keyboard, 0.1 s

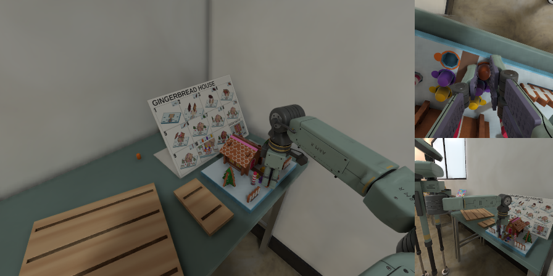R 216 499 454, 0 100 0, -48 0 -88, 14. Base. Camera 539, 0 57 82, 100 0 0

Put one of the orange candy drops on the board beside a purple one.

> z17
